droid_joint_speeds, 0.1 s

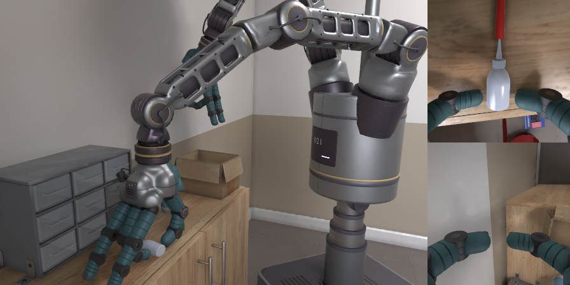R joints -38 30 -34 121 -57 32 -78, 659 -261 314, 30 -35 -89, -60 65 -46, 23, tips 0 -27 208, 37 161 210, 0 24 211, -37 164 207. L joints 0 80 -32 43 14 56 23, 901 310 7, 1 -1 -100, -81 -59 0, 47, tips 0 39 208, 37 -164 207, 0 -36 211, -37 -164 207. Torso joints 193. Camera 1031 1057 442, -35 -91 -21, -94 35 0

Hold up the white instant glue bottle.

[0.00, 0.00, 0.00, 0.00, 0.00, 0.00, 0.00, 0.89, 0.000, 0.000, 0.000, 0.000, 0.000, 0.000, 0.000, 0.000, 0.000, 0.000, 0.000, 0.000, -0.01, 0.04, -0.02, -0.03, -0.03, -0.02, -0.04, 0.77, 0.000, 0.000, 0.000, 0.000, 0.000, 0.000, 0.000, 0.000, 0.000, 0.000, 0.000, 0.000, 0.000]
